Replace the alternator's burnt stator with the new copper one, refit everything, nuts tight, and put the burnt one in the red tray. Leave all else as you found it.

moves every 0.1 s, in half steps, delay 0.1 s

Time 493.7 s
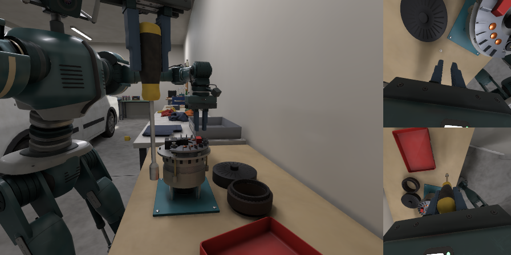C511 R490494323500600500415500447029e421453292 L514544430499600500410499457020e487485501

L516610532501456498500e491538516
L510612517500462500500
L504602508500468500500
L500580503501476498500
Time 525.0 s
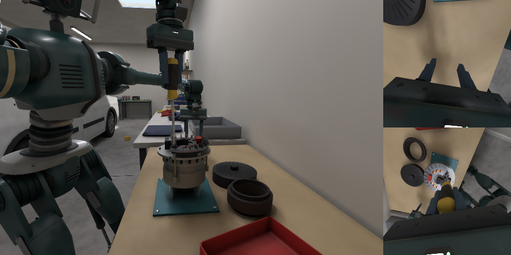C511 R491497380501600501405501470029e438430326 L506553454500600500402500518052e473488521

R500510500500608503500
R500502500500568503500
R500494500499518502500
R500492500500460500500
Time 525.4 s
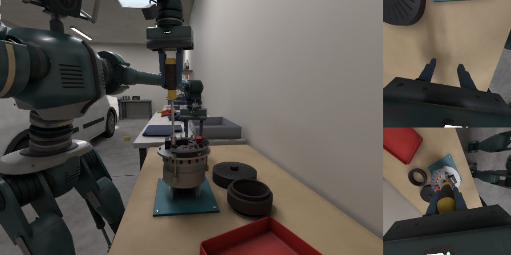C511 R491497380501600500402501518029e435427330 L507553454500600500402500517052e473489521

R500492500501414498500
R501496498501394498500
R500500500500390497500
R499502502500388497500e518528483
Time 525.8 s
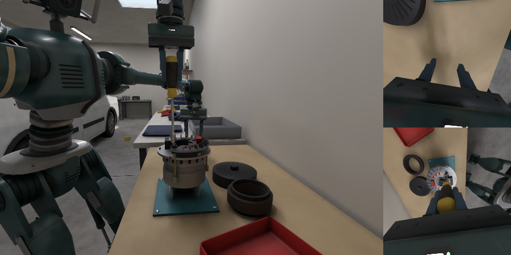C511 R491496380500600501409501458029e439433325 L507553454500600500402500518052e473488521

R500500500500386497500
R500500500501388498500
R500500500500388500500
R500500500498388499500e516524492
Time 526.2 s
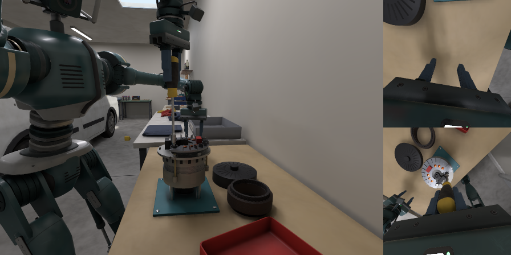C511 R491496380499600501481501402029e443439322 L507553454500600500402500518052e473489521

R500500500500388497500
R500502500501388498500
R500502500501388498500e512524494
R502500501501390498500
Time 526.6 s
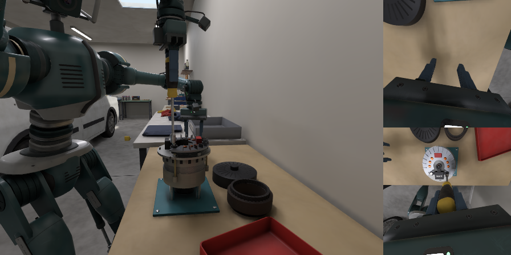C511 R491496380499600500560501420029e446445320 L507553454500600500402500517052e473489521

R500498503500386497500
R500500500498386499500
R500502500500386500500e512522497
R502500501501388498500
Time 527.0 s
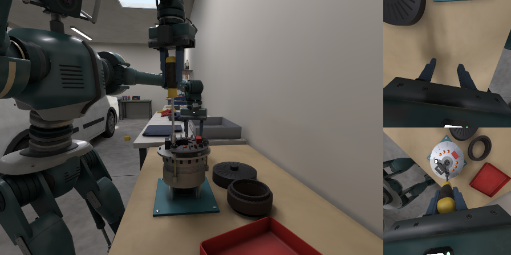C511 R492496381500600499598500481029e449450319 L507553454500600500402500518052e473489521

R500500500501388498500
R500500500500386500500
R500500500500388500500e507516500
R500500503501388498500
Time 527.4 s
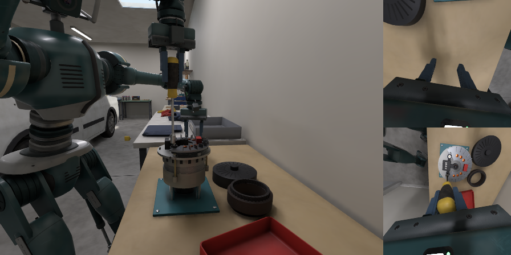C511 R492496381500600499580501560029e451455318 L507553454500600500402500518052e473489521

R500500503500386497500
R500500500500386497500
R500500500500388500500e506514499
R502500501500388500500
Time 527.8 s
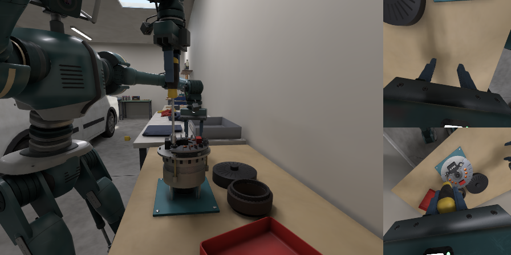C511 R492496381501600500508500600029e452459318 L507553454500600500402500518052e473489521

R502502501501396498500
R500508500501434498500
R500512500500476500500
R500510500
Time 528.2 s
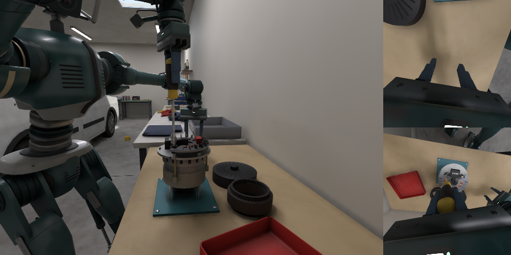C511 R492497381501600501450500587029e453462318 L507553454500600500402500518052e473489521

hold
hold
hold
hold
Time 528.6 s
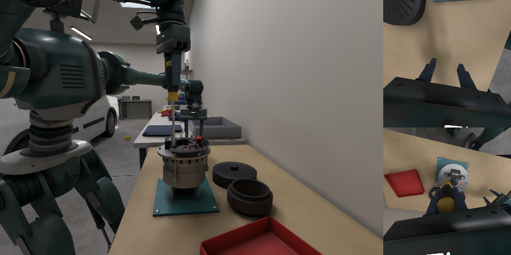C511 R492498381501600501450500587029e454462318 L507553454500600500402500518052e473489521

R497500500499548502500
R498500499499596502500
R498500499499614502500e493476502
R498500499500614503500
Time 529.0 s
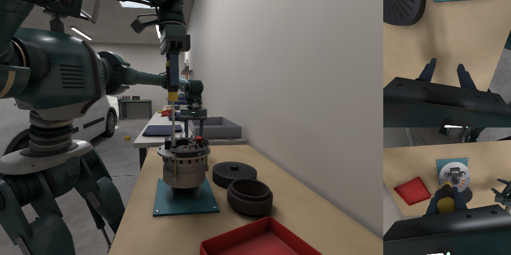C511 R492498381502600500504500600029e452460318 L507553454500600500402500518052e473488521

R498500499499614504500
R498500499499616504500
R498500499499616504500
R496500499500616503500e490476503
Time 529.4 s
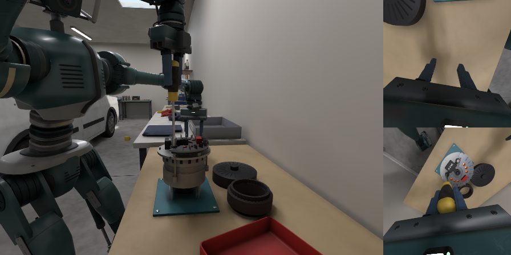C511 R492498381501600500571500571029e451456318 L507553454500600500402500518052e473488521

R496500499500616503500
R497500500499616504500
R498502499499614504500
R498502499499616504500e491476506
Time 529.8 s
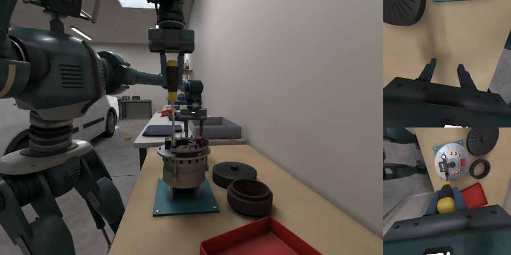C511 R492498381500600500598499482029e449451318 L507553454500600500402500518052e473489521

R497502500499616504500
R497502500499616504500
R497502500499616504500
R498502499500616503500e487472508
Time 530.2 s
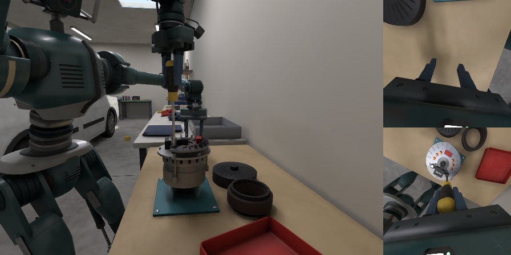C511 R492498381500600500560500420029e446446319 L507553454500600500402500518052e473488521

R498502499500616503500
R498502499499616504500
R500502500499614504500
R498502499499616504500e484470515
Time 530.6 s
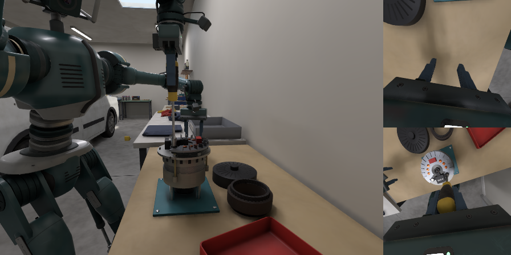C511 R492498381500600501478501402029e443440321 L507553454500600500402500518052e473488521

R498502499500616503500
R498502499499616504500
R500502500499616504500
R498502499499608504500
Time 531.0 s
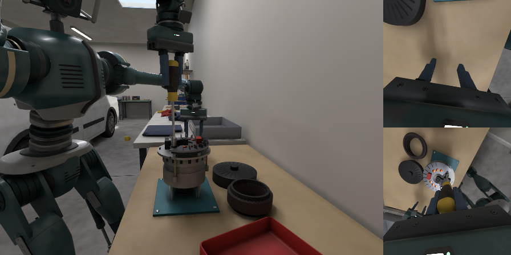C511 R491498380501600502407501462029e440434324 L507553454500600500402500518052e473488521

R498502499499570502500
R498502499499526502500
hold
hold
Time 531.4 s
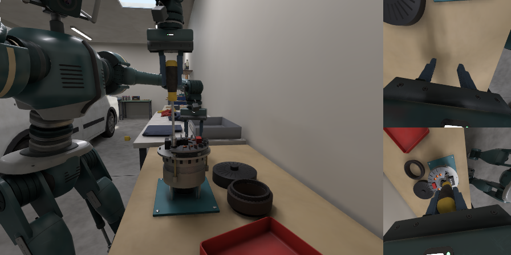C511 R491498380501600501400501492029e438431326 L507553454500600500402500518052e473488521

R498502499499492502500
R498500499499484502500
R498490499
R498480499
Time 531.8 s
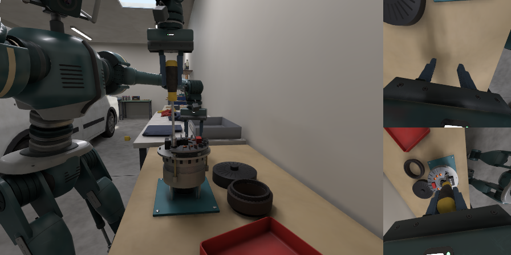C511 R491498380501600501401501486029e438432325 L507553454500600500402500518052e473489521

R498474499499498502500
R502478501500494500500
R502484501500476500500e497496500
R500486500500452497500
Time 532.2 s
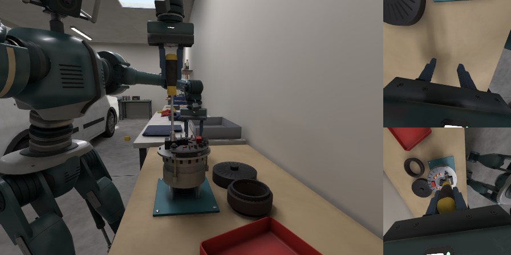C511 R491493380500600501403500478029e438431326 L507553454500600500402500518052e473488521

R500484503500426497500
R499486504500406497500
R500488507500396497500
R499492512500392497500
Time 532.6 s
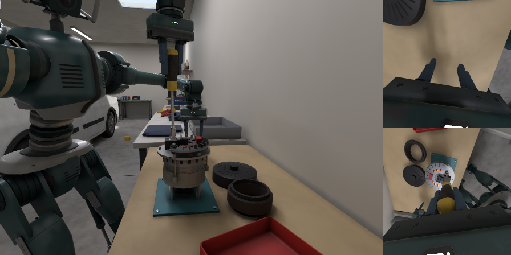C511 R491491381501600501428501431029e440435324 L507553454500600500402500517052e473488521

R497496518500392497500e519522502
R497498520500392497500e519520504
R499498522500392497500e521520506
R499500522500394497500e522522507
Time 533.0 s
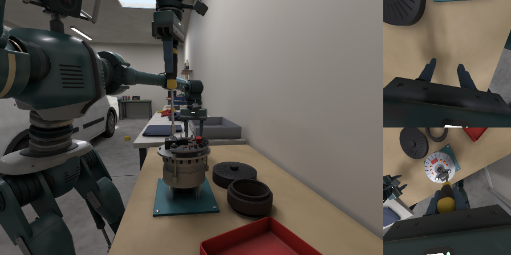C511 R491490385501600501510501400029e445439324 L507553454500600500402500518052e473488521

R498500523500392497500e521524508
R497500520498394499500e520522510
R497500520498392499500e520520510
R497500520501392498500e520520510
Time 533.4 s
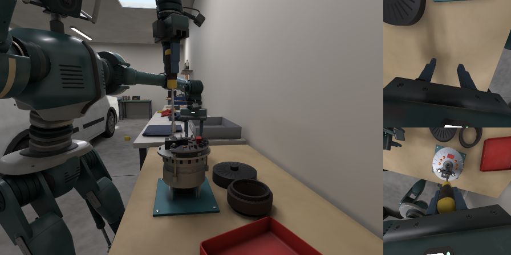C511 R490490389501600500572500430029e449444326 L507553454500600500402500518052e473489521

R496500522501392498500
R497500520500394497500
R499500522500394497500
R499500522498392499500
